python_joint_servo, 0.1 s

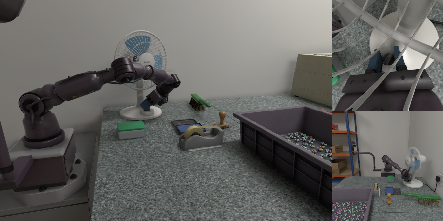R joints 11 68 57 67 -9 89 -114, 388 220 64, -65 38 -66, 50 86 0, 31. Camera 253 -760 361, 22 92 -32, 97 -23 0
arm.servo_j([0.198, 1.187, 1.004, 1.178, -0.159, 1.558, -1.995])
arm.gripper.move(0.031)

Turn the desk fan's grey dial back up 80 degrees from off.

arm.servo_j([0.202, 1.185, 1.004, 1.184, -0.155, 1.550, -1.990])
arm.gripper.move(0.026)
